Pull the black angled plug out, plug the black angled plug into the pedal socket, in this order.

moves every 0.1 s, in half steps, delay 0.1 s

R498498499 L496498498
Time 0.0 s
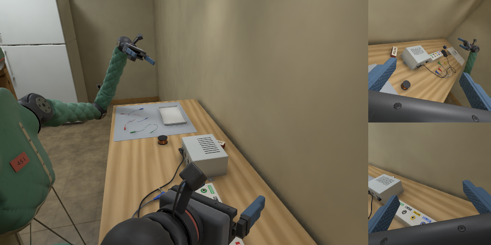C526 R522577331563521575578486439110e420665256 L453555536562524425437458435110e356649596

Le487490505
Le465474515
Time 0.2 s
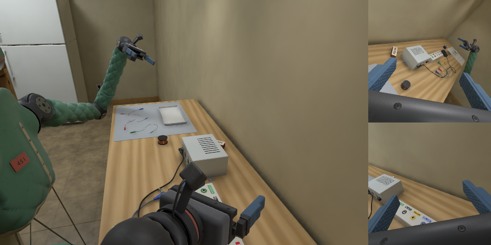C526 R523577331563521575578486439110e420665256 L453555536562524425437457435110e355648596

Le452462521
Le450458520
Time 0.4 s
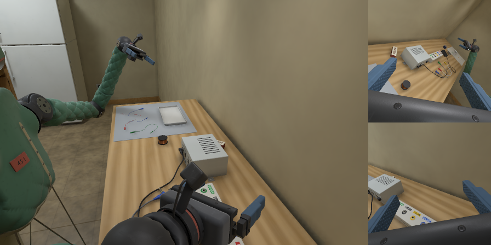C526 R523577331563521575578486439110e420665256 L452555536562524425437457435110e350645598

Le451460518
Le456458516
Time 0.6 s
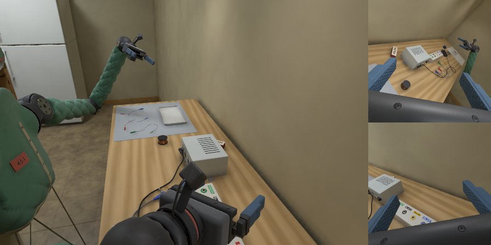C526 R522577331563521575578486439110e420665256 L452555536562524425437457435110e344641600

Le459458515
Le460456513
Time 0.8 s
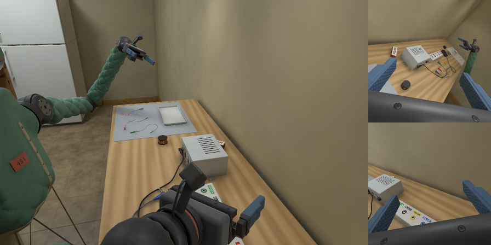C526 R523577331563521575578486439110e420665256 L452555536562524425437457435110e340637602

L499496497e469462511
Le484476506
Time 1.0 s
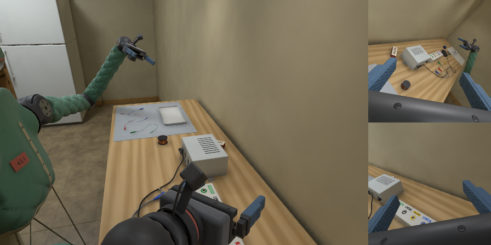C526 R523577331563521575578486439110e420665256 L452555536562524425437457435110e336633603

hold
hold
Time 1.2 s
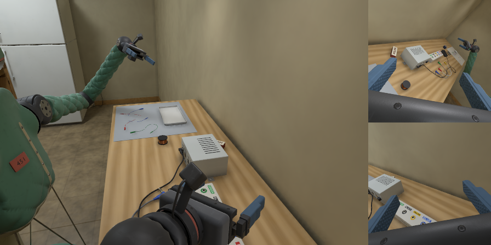C526 R523577331563521575578486439110e420665256 L453555536562524425437457435110e335632603

hold
hold
L506498485499498502491
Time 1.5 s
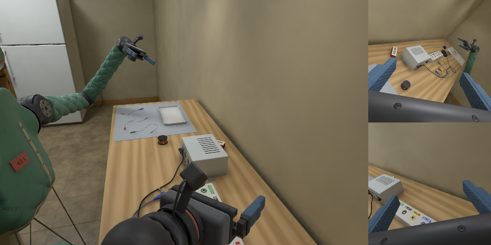C526 R523577331563521575578486439110e420665256 L453555536562524425437457435110e335633603

L518500469498494504481
L530504450499490506500
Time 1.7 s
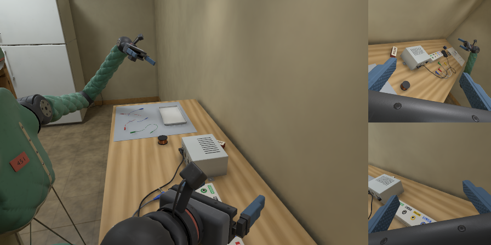C526 R523577331563521575578486439110e420665256 L455555533563524426439456434091e335629604

L540508437499486508490
L542514427496484509500
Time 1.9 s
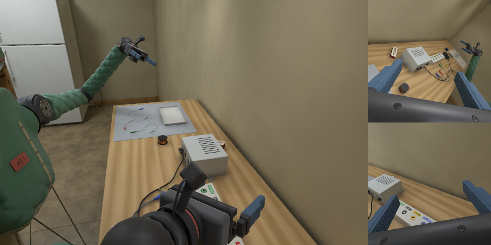C526 R523577331563521575578486439110e420665256 L459557527565526429444454431081e333620605

R497498497 L541518424496484509491e472364514
L536522433497486507500
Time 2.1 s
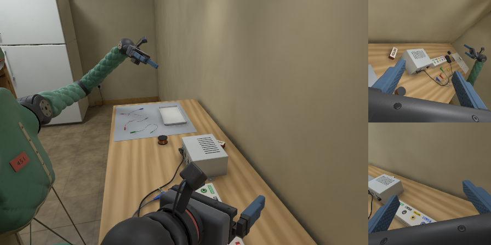C526 R523577331563521575578486438110e420665256 L464559519568527432449451429072e331608607

L527522442497486507500e463326495
L523522447497486507500e471328486
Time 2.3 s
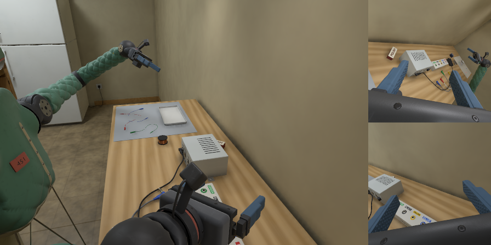C526 R523577331563521575578486439110e420665256 L468561513571529436454449427072e327591607

L523526442499486508490e486324477
L525534437499486508500e509336469
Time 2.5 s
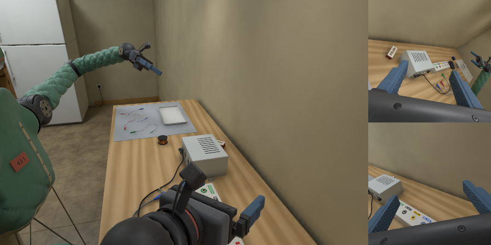C526 R522577331563521575578486439110e420665256 L470564507573530439460447425062e325574605

L524538434499486508491e526342461
L519536445497488507500e530370461
